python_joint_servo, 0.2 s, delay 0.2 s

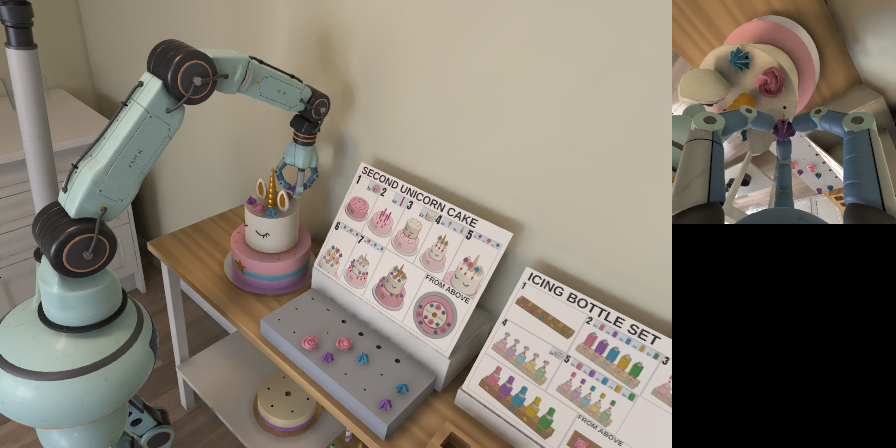R joints -17 30 81 3 69 63, 513 168 207, -11 4 -99, 67 -74 -10, 22, tips 0 -20 132, 16 9 131, -16 9 131. Torso joints 312. Base. Camera 63 -872 845, 41 73 -54, 89 -44 8
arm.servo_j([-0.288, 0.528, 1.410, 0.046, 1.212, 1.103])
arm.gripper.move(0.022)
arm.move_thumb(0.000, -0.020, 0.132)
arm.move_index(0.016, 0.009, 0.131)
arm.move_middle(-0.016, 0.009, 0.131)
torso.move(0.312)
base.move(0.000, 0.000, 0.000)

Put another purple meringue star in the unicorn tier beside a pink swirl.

arm.servo_j([-0.288, 0.534, 1.420, 0.050, 1.193, 1.098])
arm.gripper.move(0.008)
arm.move_thumb(0.000, -0.017, 0.130)
arm.move_index(0.014, 0.008, 0.130)
arm.move_middle(-0.014, 0.008, 0.130)
